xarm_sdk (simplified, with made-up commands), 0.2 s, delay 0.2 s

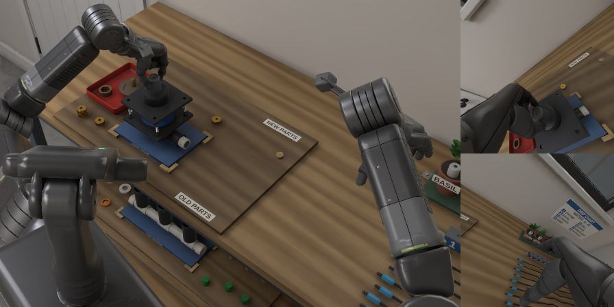R 544 -99 330, 0 0 -100, 100 0 0, 96, tips 15 -12 123, 21 106 124, 4 106 125, -13 107 122, -28 104 102. L 448 485 195, 0 0 -100, -98 -20 0, 14, tips 15 -26 125, 16 -65 125, 7 -45 62, -11 -43 56, -22 -42 51. Base. Camera -89 -452 1061, 44 53 -72, 77 -64 0
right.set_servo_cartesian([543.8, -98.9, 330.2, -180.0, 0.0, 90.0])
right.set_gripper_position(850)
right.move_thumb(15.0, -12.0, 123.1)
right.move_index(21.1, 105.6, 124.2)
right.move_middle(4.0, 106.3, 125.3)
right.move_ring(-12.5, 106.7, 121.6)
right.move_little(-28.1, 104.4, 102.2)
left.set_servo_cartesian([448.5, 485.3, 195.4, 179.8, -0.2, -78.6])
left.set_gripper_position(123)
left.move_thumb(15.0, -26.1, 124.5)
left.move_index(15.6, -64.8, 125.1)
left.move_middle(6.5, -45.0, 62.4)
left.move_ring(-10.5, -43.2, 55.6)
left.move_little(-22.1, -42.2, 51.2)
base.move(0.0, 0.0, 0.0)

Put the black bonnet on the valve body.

right.set_servo_cartesian([543.5, -98.8, 330.4, -180.0, 0.0, 90.0])
left.set_servo_cartesian([447.7, 485.1, 169.6, 179.9, -0.1, -75.9])
left.set_gripper_position(4)
left.move_thumb(19.0, -50.1, 116.5)
left.move_index(18.7, -43.6, 117.3)
left.move_middle(6.6, -45.1, 62.4)
left.move_ring(-10.3, -42.8, 55.8)
left.move_little(-21.5, -41.4, 51.5)
base.move(0.1, 0.0, 0.0)
